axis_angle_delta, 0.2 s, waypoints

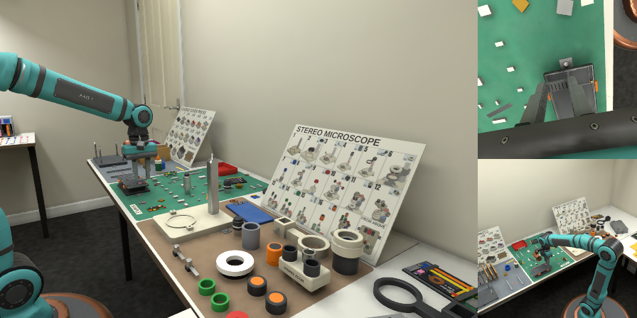R 454 -201 846, 0 0 -100, -73 68 0, 31. Base. Camera -507 -795 1182, 94 22 -24, 23 -97 0

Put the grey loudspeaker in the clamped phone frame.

position: -0.1 -0.1 -1.4; rotation: 0.35 -0.44 0.83 0.2; gripper: 2.7
base: 0.0 0.0 0.0
